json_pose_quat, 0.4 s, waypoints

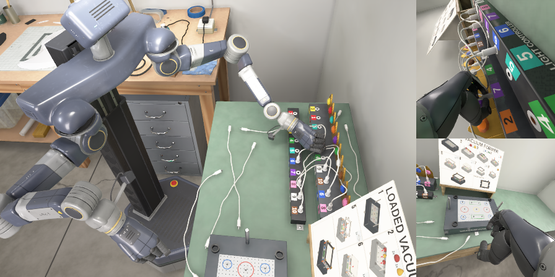R 438 -354 258, 5 26 -97, 98 -18 0, 17, tips 17 25 106, 17 69 108, 6 44 74, -10 40 66, -21 40 60. L 696 314 77, 77 49 -41, -57 82 -8, 0, tips 16 -35 106, 19 -55 108, 7 -45 63, -10 -43 56, -22 -42 51. Base. Camera 792 -530 1032, -41 53 -74, 85 51 -11
{"right": {"position": [0.438, -0.354, 0.258], "rotation": [0.084, -0.760, -0.637, -0.102], "gripper": 0.017, "thumb": [0.017, 0.025, 0.106], "index": [0.017, 0.069, 0.108], "middle": [0.006, 0.044, 0.074], "ring": [-0.010, 0.040, 0.066], "little": [-0.021, 0.040, 0.060]}, "left": {"position": [0.696, 0.314, 0.077], "rotation": [0.526, -0.269, 0.796, 0.131], "gripper": 0.000, "thumb": [0.016, -0.035, 0.106], "index": [0.019, -0.055, 0.108], "middle": [0.007, -0.045, 0.063], "ring": [-0.010, -0.043, 0.056], "little": [-0.022, -0.042, 0.051]}, "base": [0.000, 0.000, 0.000]}

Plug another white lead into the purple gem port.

{"right": {"position": [0.438, -0.353, 0.258], "rotation": [0.084, -0.760, -0.637, -0.101], "gripper": 0.018, "thumb": [0.017, 0.025, 0.107]}, "left": {"position": [0.695, 0.314, 0.075], "rotation": [0.521, -0.267, 0.800, 0.131], "thumb": [0.020, -0.054, 0.095], "index": [0.023, -0.037, 0.096], "ring": [-0.011, -0.042, 0.056]}}
